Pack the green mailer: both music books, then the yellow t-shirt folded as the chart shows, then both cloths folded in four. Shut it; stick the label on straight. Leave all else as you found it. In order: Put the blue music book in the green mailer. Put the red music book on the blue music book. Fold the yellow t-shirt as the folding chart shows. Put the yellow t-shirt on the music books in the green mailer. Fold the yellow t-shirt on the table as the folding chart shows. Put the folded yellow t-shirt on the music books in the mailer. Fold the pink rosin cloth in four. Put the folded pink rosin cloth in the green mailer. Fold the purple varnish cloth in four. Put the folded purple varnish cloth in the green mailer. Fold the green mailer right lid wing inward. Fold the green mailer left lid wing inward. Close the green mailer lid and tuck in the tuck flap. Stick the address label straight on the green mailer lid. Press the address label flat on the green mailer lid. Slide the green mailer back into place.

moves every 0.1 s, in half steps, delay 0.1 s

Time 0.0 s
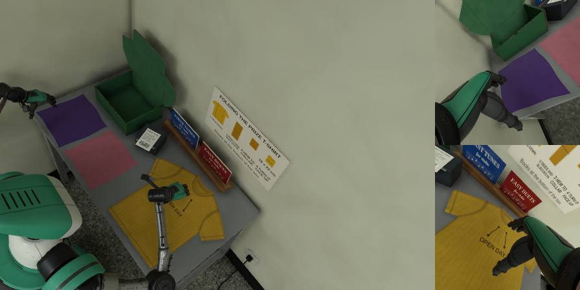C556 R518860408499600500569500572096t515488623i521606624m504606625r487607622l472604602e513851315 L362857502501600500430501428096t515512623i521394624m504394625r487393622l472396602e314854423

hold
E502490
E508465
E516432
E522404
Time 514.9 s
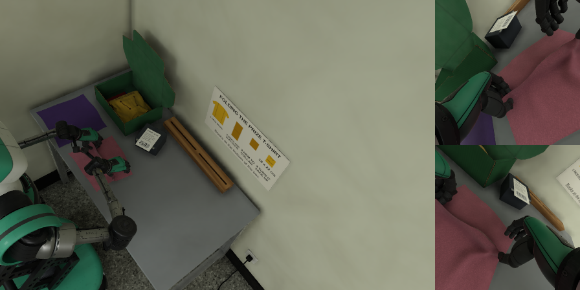C556 R452879444500600501570499572043t515518624i521575625m504576625r487576622l473578609e473815350 L420885477501600502415502447005t517456618i520439623m504433623r487432622l473430609e322850430

L499502502t498517506i501494503m500498502r500501500l500501500
Lt498516506i500493503r500502500l500502500
L500504500t499514504m500498502r500499500l500499500
Lt499503501i500498501m500501501r500502500l500502500
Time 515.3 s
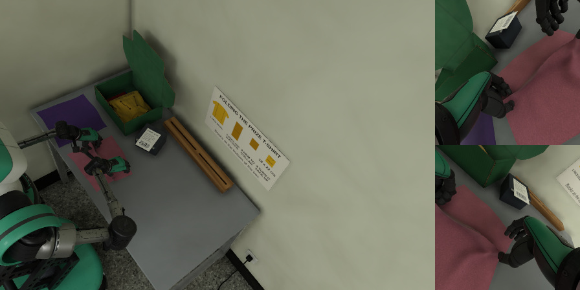C556 R452879443501600501570499572043t515518624i521575625m504576625r487576622l473578609e473815349 L420885477502600502415502447020t515468623i521435625m504433625r487434622l473432609e322850430

Lt500503501i500499501m500501501r500502500l500502500
Lt500495499i500502500m500500499r500504500l500504500
Lt501487497i500506499m500502499
L497506500t502479493i500510497m500504498
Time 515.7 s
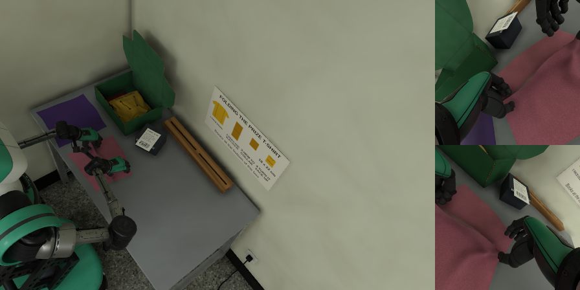C556 R452879443500600501570499572043t515518624i521575625m504576625r487576622l473578609e473815350 L421885477502600502415502447014t515464623i521438625m504434624r487438622l473436609e322850430

Lt503474489i500514495m500507498
Lt503480490i500512495m500507498r500502500l500502500
L498504499t502482491
Lt502482491i499513496m500504500r500503500l500503500
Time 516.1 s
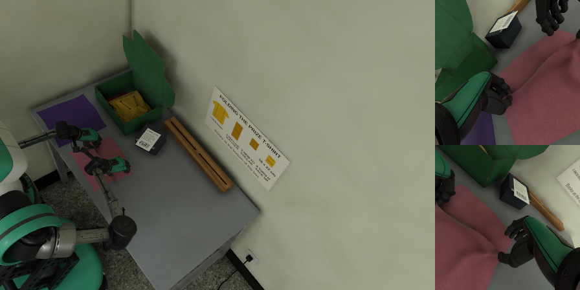C556 R452879444500600501570499572043t515518624i521575625m504576625r487576622l473578609e473815350 L420885477502600502415502447000t517454620i521441623m504442622r487440622l473438609e322850430

L498506499t502482491m500503500
R500500500 Lt502481490i499514495r500502500l500502500
Lt502480490i499515495m500504499r500502500l500503500
Lr500502500
L498506499t502479490r500502500
Lt503479489i499517494m501504499r500502500l500501500
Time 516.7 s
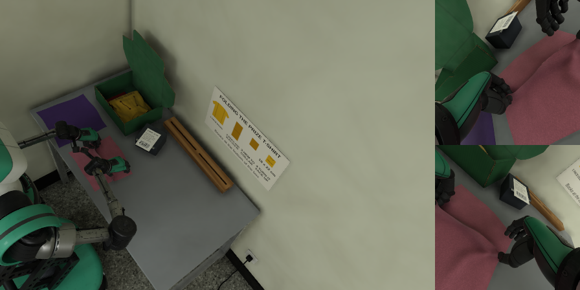C556 R452879443500600501570499572043t515518624i521575625m504576625r487576622l473578609e473815349 L420885477502600502415503447000t517453621i521441625m504444623r487444622l473442609e322850430

Lt503478489r500502500l500502500
Lm501505498
Lt502478488i498518493r500502500
L498508499t502477488m500506498l500501500
hold
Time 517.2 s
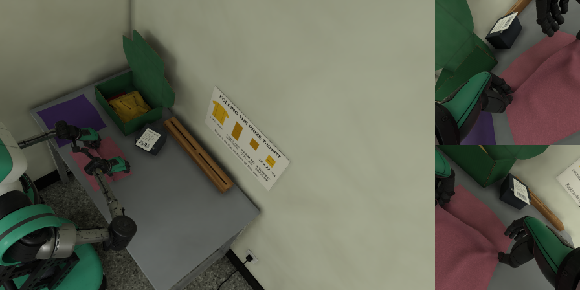C556 R452879443500600501570499572043t515518624i521575625m504576625r487576622l473578609e473815349 L420885477502600502415503447000t517453621i522441625m505444624r487446622l473444609e322850430

Li498519492l500501500
R504500498e504492498 Li498520492r500501500l500501500
R507500495 L497508500t503477487m500506497
R511498491
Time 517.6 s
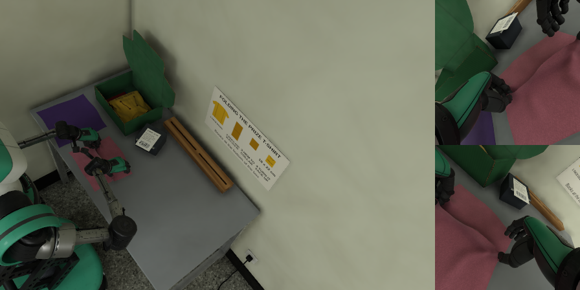C556 R452879443501600501570499572043t515518624i521575625m504576625r487576622l473578609e474814349 L421884477502600502415503447000t516452621i521440626m504444624r487447622l473445609e322849430

R513498488 Ll500501500
R517498486 Lm501506497
R517498486
R517498486
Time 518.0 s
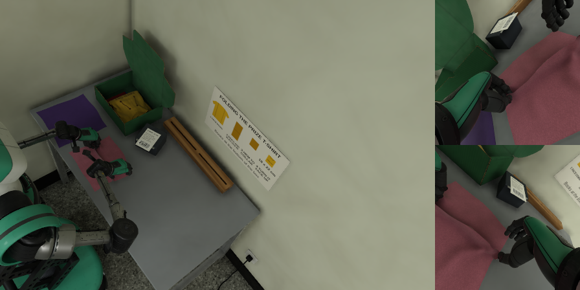C556 R456879440501600502570499572043t515518624i521575625m504576625r487576622l473578609e475814345 L421884477502600502415503447000t516452621i521441626m504444624r487447622l473446609e322849430

R515498489
R513500490
R509500492
hold
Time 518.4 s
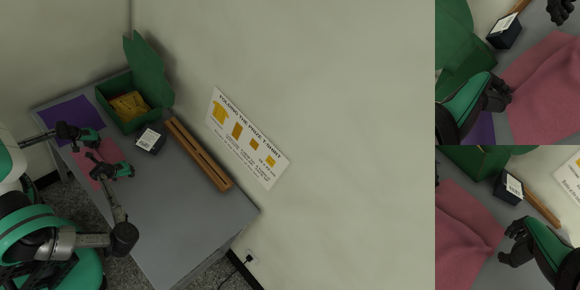C556 R458878438501600501570499572043t515518624i521575625m504576625r487576622l473578609e477813343 L420884477502600502415503447000t516452621i521440626m504444624r487447622l473446609e322849430

hold
hold
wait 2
R502498501
R502498504
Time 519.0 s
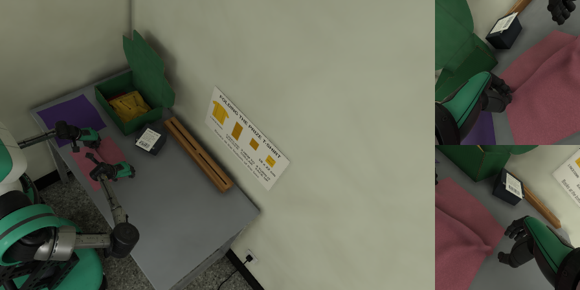C556 R458878438500600501570499572043t515518624i521575625m504576625r487576622l473578609e477813342 L420884477502600502415503447000t516452621i521441626m504444624r487447622l473446609e322849430

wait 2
R500500500
Rt500502500i500499500m500498500r500498500l500498500
R493498499t500504500m500499500
R483496499500502500500t500501500
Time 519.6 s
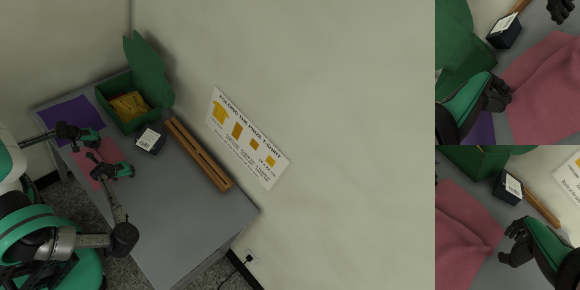C556 R458878438501600501570499572040t515519624i521575625m504575625r487575622l473577609e477813343 L420884477502600502415503447000t516452621i521441626m504444624r487447622l473446609e322849430

R472494499500504500500t500502500r500498500l500498500
R466494500500504500500t500510499i500495500m500497500r500497500l500497500
R467494501500504500500t500503500i500497500m500496500l500497500e496502517
R473498504t500507499i500496500m500498500r500498500
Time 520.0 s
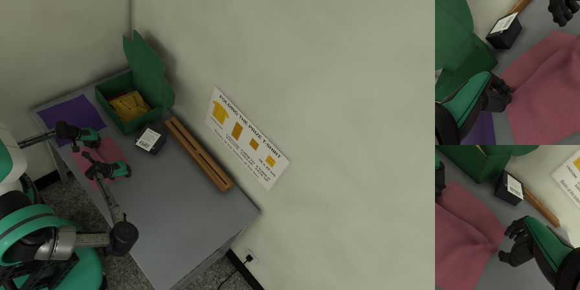C556 R452877437500600502571498570033t515525624i521572625m504573625r487572622l472574609e475814345 L420884477502600502415503447000t516452621i521441626m504444624r487447622l473446609e322849430

R481508507t500497500i500499500
R487520510t500503500i500498500m500499500
R494526508t501510498i500494499m500496499
R496526505t500499500i500501500m500500501
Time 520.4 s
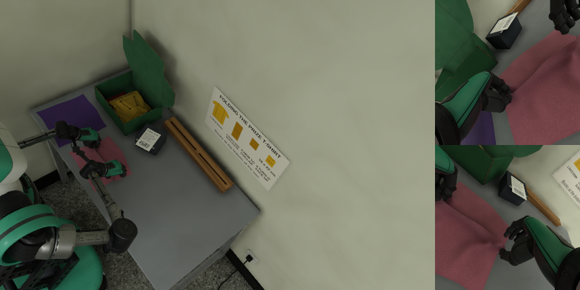C556 R449879439501600502572498570029t515527624i521569625m504571625r487571622l472573609e474816348 L420884477502600502415503447000t516452621i521441626m504444624r487447622l473446609e322850430

R499526502t499495501m500500501
R500524500
R500520500
R500514500
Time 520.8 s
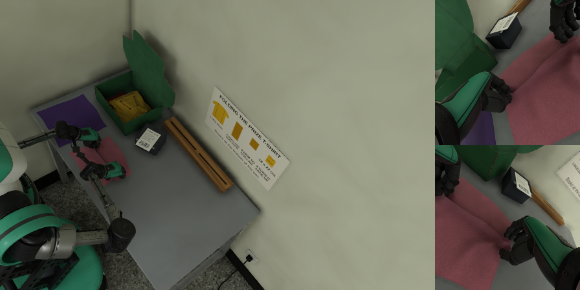C556 R448884439501600502572498570031t515524624i521570625m504571626r487571622l472573609e472818348 L420884477502600502415503447000t516452621i521441626m504444624r487447622l473446609e322850430

Rt500499500
hold
hold
R502504501
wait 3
Rt500503500i500496500m500497499r500497500l500497500
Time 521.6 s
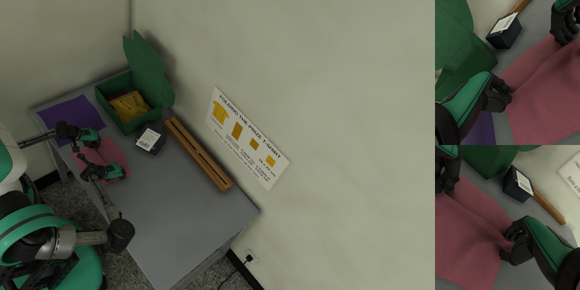C556 R448885439500600502572499570032t515524624i521571625m504570626r487571622l472573609e472818348 L420884477502600502415503447000t516452621i521441626m504444624r487447622l473446609e322850430

R500502500t501508499i500497500r500494500l500494500
Rt502517496i500492499m500495499
Rt503523493i500490497m500493498r500496500l500495500
R502502501t502518494i500490497m500493498r500497500
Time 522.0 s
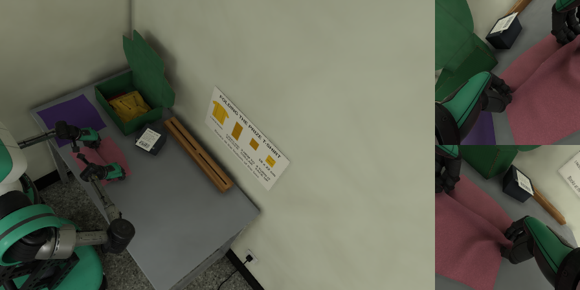C556 R448886439500600501572499570010t516539621i521563624m504565624r487565622l472567609e472818348 L420884477502600502415503447000t516452621i521441626m504444624r487447622l473446609e322850430

Rt501516494i500490497m500492498r500496500l500496500
R502502501t500508498i500494499
R502504501t500504499i500495499m500498500r500497500l500496500
Rt500500501i499496500m500499501r500496500l500496500
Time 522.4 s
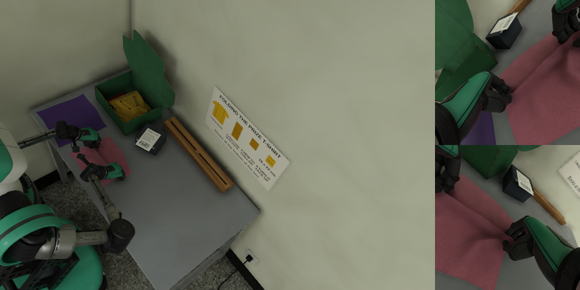C556 R448886439501600502572498570000t517546619i521560624m504559623r487561622l472563609e472819348 L420884477502600502415503447000t516452621i521441626m504444624r487447622l473446609e322850430

Rt499497502i499497500
Rt499494503i500499500m500500501r500497500l500498500
Rt499494502i500499500r500498500l500498500
Rt499496502m500500501r500498500l500498500
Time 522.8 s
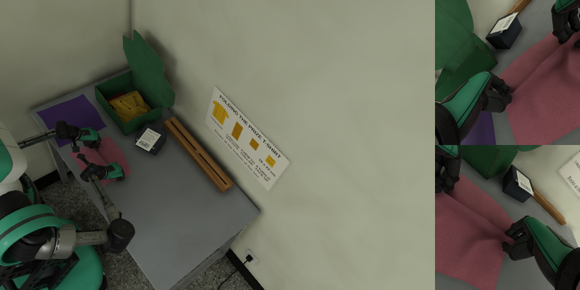C556 R448886439501600502572498570003t516541622i521559624m504558624r487557622l472559609e472819348 L420884477502600502415503447000t516452621i521441626m504444624r487447622l473446609e322850430

Rt500497502
Rt500503499i500497499m500499500
Rt501512496i500493498m500496499r500499500l500499500
Rt502521490i500488496m501493497
R500504500t503523488i499487495m501493497r500499500l500499500
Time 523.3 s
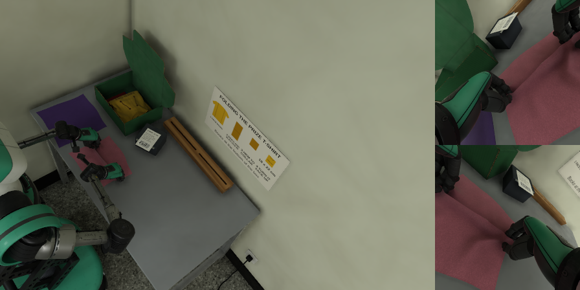C556 R448886439501600502572498570000t516544622i521557624m504556624r487555622l472557609e472819348 L420884477502600502415503447000t516452621i521441626m504444624r487447622l473446609e322850430

Rt503523488i499486494m501493497r500498500l500498500
Ri499486495
hold
Ri499485494r500499500
Rt503523488i499484494m500493497l500499500
Rr500499500
Rm500492497
hold
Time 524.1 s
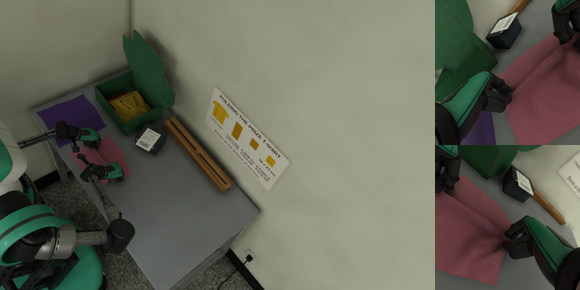C556 R448886439501600502572498570000t516545621i522557625m504554624r487553622l472555609e472819348 L420884477502600502415503447000t516452621i521441626m504444624r487447622l473446609e322850430

Rr500499500l500499500
R500502500t503524488 L497502500
R503500500 L499496502
R504496501 L500488503499498502500
R506492500i498483493 L500480503
R506488500t503524487m500492497r500499500l500499500 L500476503500498500500
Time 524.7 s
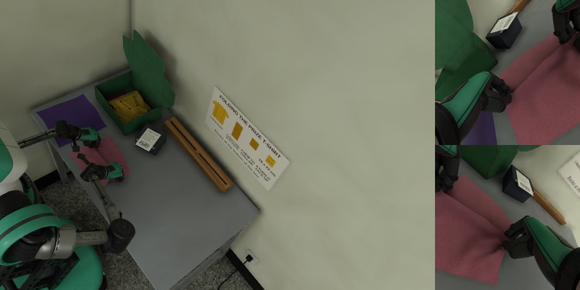C556 R449885439501600502572498570000t516545622i522558625m504555624r487552622l472554609e472818347 L420883477501600501415502447000t516452621i521441626m504444624r487447622l473446609e322850430

R507484501 L499476504500498500500
R509480502i499482493 L500474506501496498500
R512478505501500498500m501492496 L502470507501496498500
R515474507503498497500 L503468508501496498500
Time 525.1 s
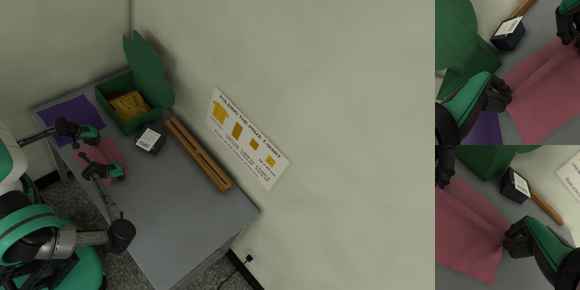C556 R451882439501600502572498570000t516546622i522558625m503553624r487551622l472553609e473817347 L420878478502600502416503445000t516452621i521441626m504444624r487447622l473446609e323850431

R516472509503498497500t503524487r500499500l500499500 L503470508503496497500
R513476506503498497500 L503476505
R510484503 L502484504501498498500
R506492500m501492496
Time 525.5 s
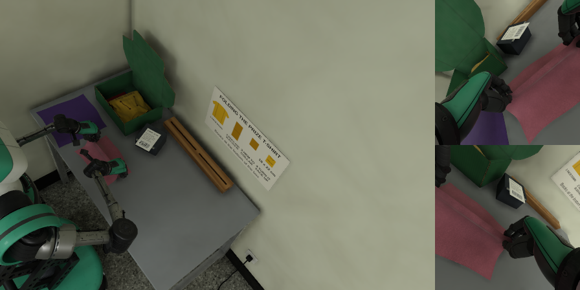C556 R453877441503600504571495571000t517546621i523557625m503553624r487550622l472552609e475815347 L421872479503600503418505443000t516452621i521440626m504444624r487447622l473446609e325850432

hold
L499498502
hold
hold
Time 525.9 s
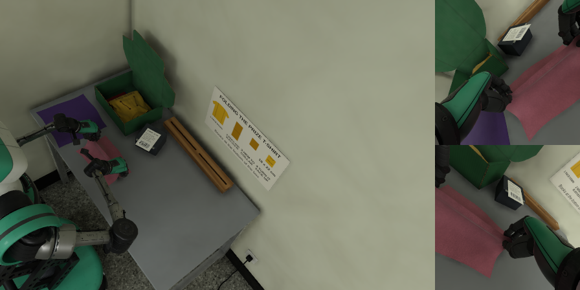C556 R454876441503600504571495571000t517546621i523558625m503553624r487550622l472552609e475815346 L421871479504600503418505443000t516452621i521440626m504444624r487447622l473446609e325850432

R506492502 L503494505
R511482509 L511484509
R517474514e508480509 L518476513
R521468518 L521472515
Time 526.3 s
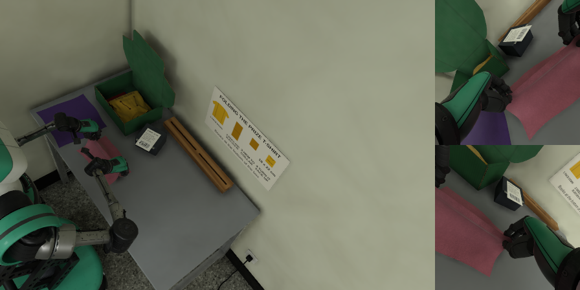C556 R456873443503600504571495571000t517546621i523557625m503553624r487550622l472552609e475813348 L423869481504600503418505443000t516452621i521441626m504444624r487447622l473446609e328849434

R524466521 L524468515
R525464524 L524468515
R525468524 L526470519
R527470523 L529472522501500498500
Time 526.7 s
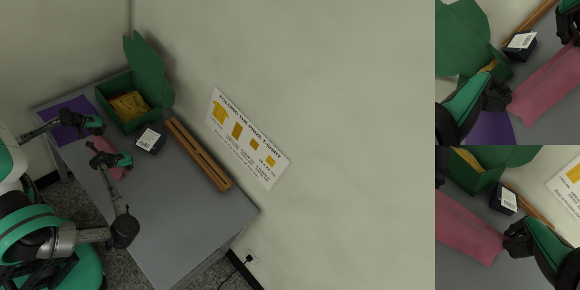C556 R461866448503600504571495571000t517546621i523557625m503553624r487550622l472552609e476809350 L428862485503600503418505443000t516452621i521441626m504444624r487447622l473446609e334849439

R530472523501500498500i497482492 L532472524
R533472526503500497500 L532472527503500497500
R532474527503500497500 L532474527
R529478525503500497500 L529476525503500497500
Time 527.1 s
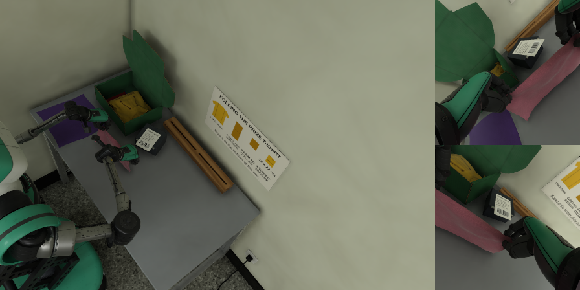C556 R467860453504600505571494571000t517546621i524557625m503553624r487550622l472552609e477807352 L435857490505600504418507443000t516452621i521441626m504444624r487447622l473446609e342847444

R523480519 L524480521503500497500
R517484514503500500500e503486505 L517486514
R510492506 L509492508
L503498503501500498500
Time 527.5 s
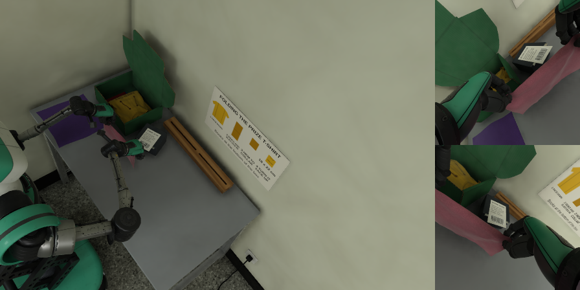C556 R471858457505600506570492571000t517546621i524557625m503553624r487550622l472552609e477804354 L438854493506600505418508443000t516452621i521441626m504444624r487447622l473446609e346845447

hold
hold
hold
hold
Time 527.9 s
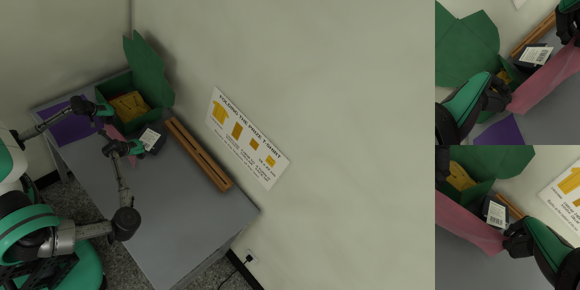C556 R471857456505600506571492570000t517546621i524557625m503553624r487550622l472552609e477804354 L439854494507600506418509443000t516452621i521441626m504444624r487447622l473446609e346845446

hold
hold
hold
hold
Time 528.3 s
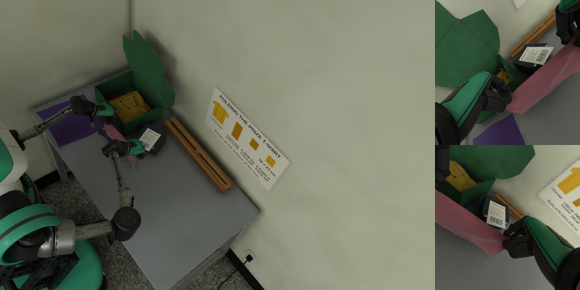C556 R471858456505600506571492570000t517546621i524557625m503553624r487550622l472552609e477804354 L439854494507600506418509443000t516452621i521441626m504444624r487447622l473446609e346845446

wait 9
R492508494503500497500 L492504494500500497500
R485520487505500494500 L485510487502500494500
R473528479506500492500 L476516479506500492500
R467528474508500491500 L470518474508500491500
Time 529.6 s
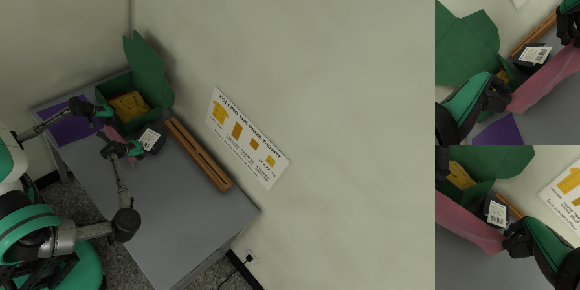C556 R469860455508599508570489570000t517546621i524557625m503553624r487550622l472552609e477807352 L437855492509599507418512443000t516452621i521441626m504444624r487447622l473446609e341847443

R461526469511500491500 L462522468508500488500
R457528464512500489500 L457526464509500487500
R459530465512500486500 L456532462510500485500
R463532469512500486500e492522485 L459536465510500485500
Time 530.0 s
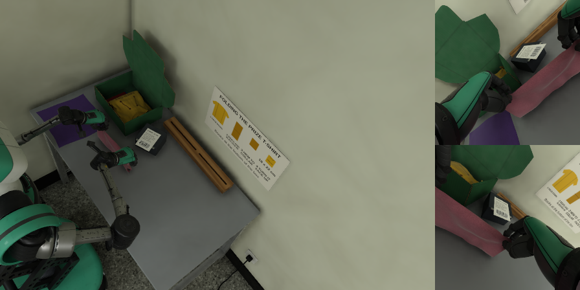C556 R462866449515598516569478569000t517546621i524557625m503553624r487550622l472552609e476812347 L429860485518597513420522444000t516452621i521441626m504444624r487447622l473446609e326850433

R465534473510500488500e491522489 L461540469509500487500
R468536476512500489500e488524490 L465542470509502487500
R470538477512500489500 L467546471509502487500
R471538478512500486500 L470544474510500485500
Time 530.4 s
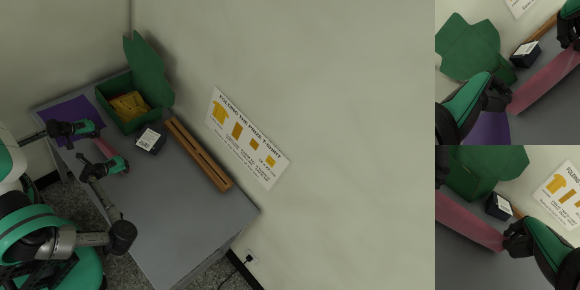C556 R455873443523594524567466566000t517546621i524557625m503553624r487550622l472552609e474817344 L422869479528594520422534447000t516452621i521440626m504444624r488447622l473446609e312848420

R473538479510500488500 L471544475509500487500
R479534482511500491500 L473540477508500488500
R482528484509500492500 L476534479506500490500
R483522486506500492500 L479528482505500494500
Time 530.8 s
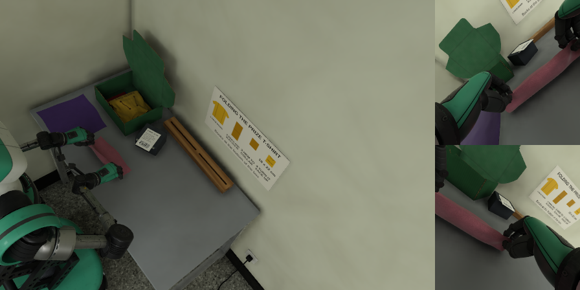C556 R450880439530590532564456563000t517546621i524557625m503553624r487550622l472552609e470823343 L416877474536590526426544449000t516452621i521440626m504444624r488448622l473446609e305845410

R485518487505500494500 L482522484504500495500
R488514490504500495500 L483520486504500495500
R489512491503500497500e497504503 L486516488502500494500
R492508494 L491510492
